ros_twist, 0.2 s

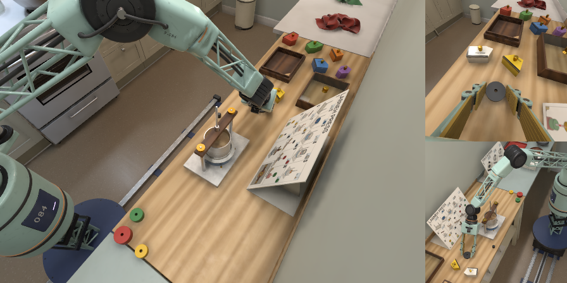R 952 554 832, 20 56 -80, 94 -33 0, 60. Base. Camera 788 -196 1626, -6 55 -83, 100 6 -3

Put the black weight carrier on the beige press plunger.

twist: {linear: {x: -0.006, y: -0.010, z: 0.118}, angular: {x: 0.00, y: 0.00, z: 0.00}}
gripper: {position: 0.049}
cmd_vel: {linear: {x: 0.000, y: 0.000}, angular: {z: 0.00}}
